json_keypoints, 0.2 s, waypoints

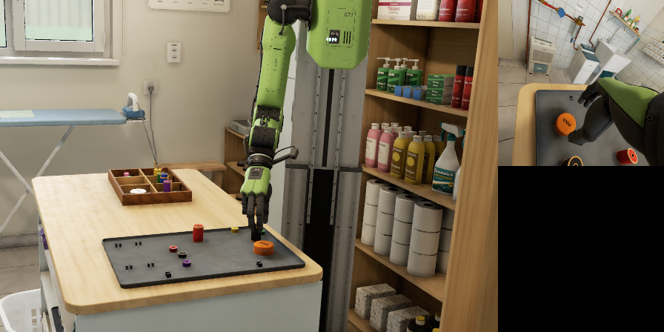R 536 -193 80, 7 9 -99, 97 -23 5, 62, tips 15 8 125, 24 85 125, 6 85 125, -10 40 66. Base. Camera 1972 -165 574, -97 -4 -24, -6 100 5
{"arm": {"points": [527.0, -203.2, 199.2, 495.6, -183.4, 77.9, 575.5, -202.5, 82.0], "thumb": [14.7, 8.0, 124.6], "index": [23.5, 85.2, 125.3], "middle": [6.4, 85.3, 124.9], "ring": [-10.0, 39.9, 66.1]}, "base": [0.0, 0.0, 0.000]}

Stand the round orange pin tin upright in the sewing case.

{"arm": {"points": [531.2, -193.0, 191.3, 498.2, -173.0, 70.5, 578.3, -190.6, 73.6], "index": [23.5, 84.9, 125.2], "middle": [6.4, 85.5, 124.9], "ring": [-10.0, 40.2, 65.3]}}
